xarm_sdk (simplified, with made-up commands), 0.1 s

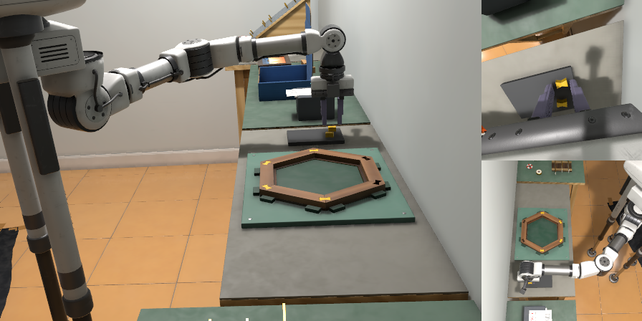R 892 -86 864, 0 0 -100, 79 -61 0, 30. Camera -61 -1130 1327, 49 79 -38, 83 -55 -7
arm.set_servo_cartesian([891.6, -86.2, 863.8, -179.9, -0.2, 52.2])
arm.set_gripper_position(232)

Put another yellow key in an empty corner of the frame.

arm.set_servo_cartesian([891.6, -86.2, 857.8, -179.9, -0.2, 52.7])
